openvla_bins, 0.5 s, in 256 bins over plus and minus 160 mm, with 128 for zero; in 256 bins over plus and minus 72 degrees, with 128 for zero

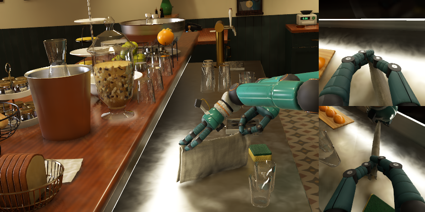R 288 86 1484, -70 69 -19, -57 -37 73, 0, tips 0 1 144, 12 4 146, -12 15 146. L 83 120 1407, -74 67 1, -6 -7 100, 0, tips 0 0 144, 12 -3 146, -12 -14 146. Camera 638, -6 -96 -27

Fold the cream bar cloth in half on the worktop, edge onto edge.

125 114 134 127 123 128 0 128 128 128 128 128 128 128 128 128 127 116 127 127 126 128 0 128 128 128 128 128 128 128 128 128
